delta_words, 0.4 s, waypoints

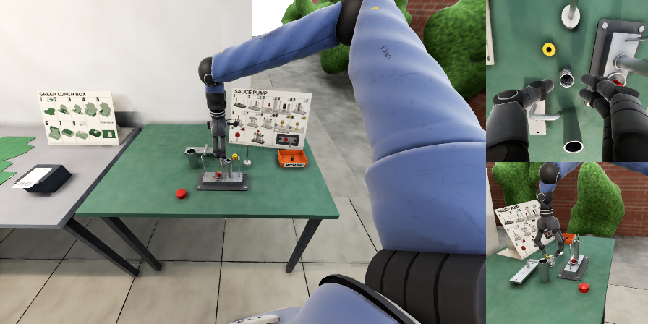R -102 524 657, 0 100 -4, -1 -4 -100, 47, tips 0 -36 176, 15 34 178, -15 34 178. Camera 608, 0 67 74, 100 0 0

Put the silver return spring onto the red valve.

R down 38 away 1 tipaway 1 tipleft 1 open 1t500501500i500500500m500499500
